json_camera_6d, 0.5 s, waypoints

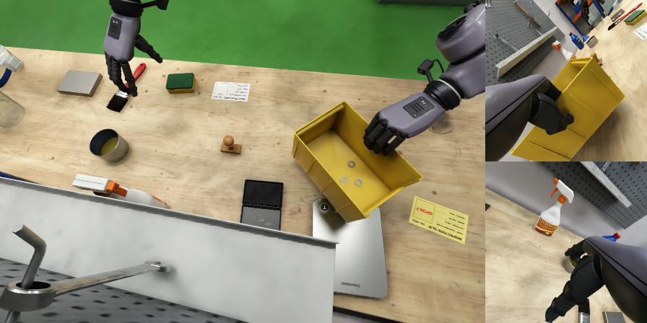R -254 -226 601, 9 38 92, -51 81 -28, 96, tips 15 -12 123, 26 105 124, 5 106 125, -16 106 122, -40 102 103. L 306 -46 547, -15 60 79, 93 -19 32, 0, tips 15 -39 123, 21 -52 125, 5 -50 125, -11 -48 122, -28 -49 109. Base. Camera 647, -9 -38 -92
{"right": {"position": [-0.254, -0.226, 0.601], "rotation": [0.853, 0.447, -0.269, -0.513, 0.812, -0.278], "gripper": 0.096, "thumb": [0.015, -0.012, 0.123], "index": [0.026, 0.105, 0.124], "middle": [0.005, 0.106, 0.125], "ring": [-0.016, 0.106, 0.122], "little": [-0.040, 0.102, 0.103]}, "left": {"position": [0.306, -0.046, 0.547], "rotation": [-0.344, -0.778, 0.526, 0.927, -0.195, 0.319], "gripper": 0.000, "thumb": [0.015, -0.039, 0.123], "index": [0.021, -0.052, 0.125], "middle": [0.005, -0.050, 0.125], "ring": [-0.011, -0.048, 0.122], "little": [-0.028, -0.049, 0.109]}, "base": [0.000, 0.000, 0.000]}

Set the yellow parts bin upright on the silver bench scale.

{"right": {"position": [-0.254, -0.226, 0.600], "rotation": [0.853, 0.447, -0.270, -0.513, 0.812, -0.278], "gripper": 0.096, "thumb": [0.015, -0.012, 0.123], "index": [0.026, 0.105, 0.124], "middle": [0.005, 0.106, 0.125], "ring": [-0.016, 0.106, 0.122], "little": [-0.040, 0.102, 0.103]}, "left": {"position": [0.285, 0.016, 0.522], "rotation": [-0.665, -0.568, 0.485, 0.746, -0.478, 0.464], "gripper": 0.000, "thumb": [0.020, -0.073, 0.104], "index": [0.019, -0.031, 0.114], "middle": [0.005, -0.039, 0.118], "ring": [-0.011, -0.043, 0.120], "little": [-0.029, -0.047, 0.108]}, "base": [0.000, 0.000, 0.000]}
